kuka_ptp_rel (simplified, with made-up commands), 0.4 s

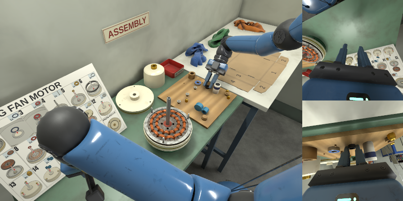R joints 31 30 36 34 -94 -132, 485 -310 32, -7 69 -72, -100 -9 0, 20. L joints 23 3 112 7 -111 -50, 440 340 176, 13 -7 -99, 50 87 0, 34. Torso joints 788. Base. Camera 198 372 618, 51 -49 -71, -72 -70 -3

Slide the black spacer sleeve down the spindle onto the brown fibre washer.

R: PTP_REL {A1 -0.39, A2 -3.91, A3 9.98, A4 1.22, A5 -3.95, A6 4.93}
R: GRIP(0.0)
L: PTP_REL {A1 0.10, A2 -0.05, A3 0.08, A4 0.05, A5 -0.02, A6 -0.08}
